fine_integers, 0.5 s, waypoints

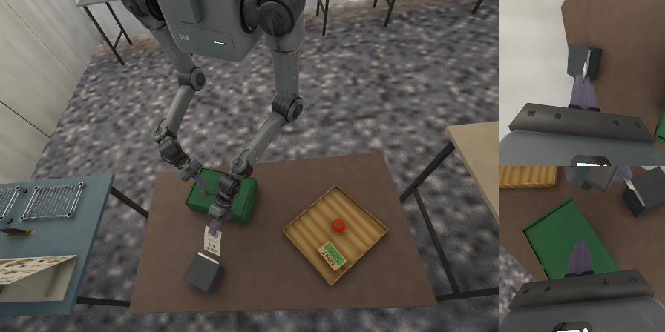R 375 12 207, 16 58 -80, 97 -24 2, 0. L 523 138 177, 75 -11 -65, -65 4 -76, 0. Base. Camera 656 518 1107, -41 -34 -84, -44 89 -14
37491,1233,20710,-20900,-16556,-7265,0,52317,13840,17735,-16552,18071,-8796,36,0,0,0

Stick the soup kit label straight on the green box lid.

37516,1238,20731,-20911,-16562,-7270,32,36946,9879,18967,-15506,15178,-10170,134,2,5,-1
